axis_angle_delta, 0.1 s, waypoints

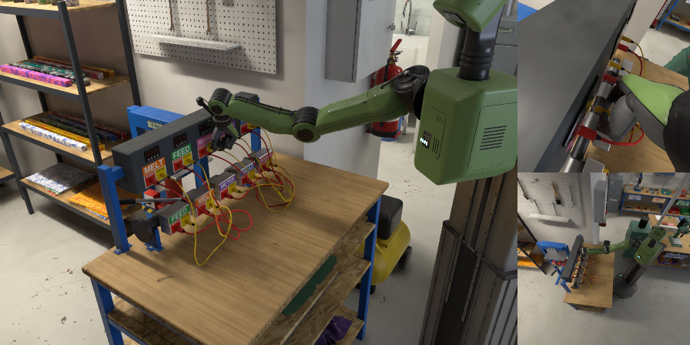R 569 -565 213, 42 0 -91, -71 -62 -33, 0, tips 17 36 106, 19 56 108, 7 45 63, -11 43 56. Base. Camera 728 804 855, -19 -86 -47, -97 24 -3

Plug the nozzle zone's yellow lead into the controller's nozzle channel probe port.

position: 0.3 -0.2 0.0; rotation: -0.93 0.34 -0.13 0.3; gripper: 0.1; thumb: 0.4 2.0 -1.2; index: 0.5 -2.0 -1.5; middle: 0.0 -0.1 0.1; ring: 0.0 0.0 0.0
base: 0.0 0.0 0.0
